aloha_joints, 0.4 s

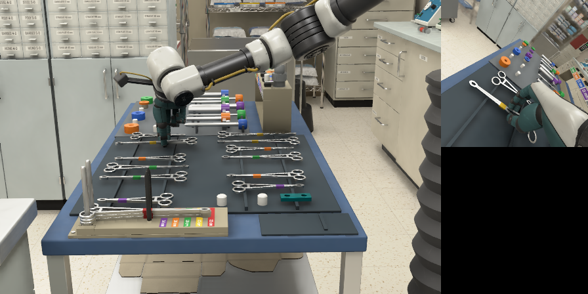R joints -1 57 60 25 -85 111, 215 -753 24, 0 0 -100, -64 -77 0, 8, tips 15 35 125, 24 58 125, 7 59 126, -10 40 61, -21 39 55. Torso joints 425. Base. Camera 1027 289 426, -66 -69 -31, -72 70 -1
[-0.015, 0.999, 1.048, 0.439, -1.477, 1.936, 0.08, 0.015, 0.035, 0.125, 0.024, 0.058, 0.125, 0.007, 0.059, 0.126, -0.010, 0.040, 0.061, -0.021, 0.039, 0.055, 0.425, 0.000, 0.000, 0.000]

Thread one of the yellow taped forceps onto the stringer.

[-0.143, 1.111, 1.212, 0.547, -1.451, 1.908, 0.00, 0.017, 0.052, 0.119, 0.022, 0.051, 0.123, 0.006, 0.050, 0.122, -0.010, 0.040, 0.058, -0.021, 0.040, 0.052, 0.425, 0.000, 0.000, 0.000]
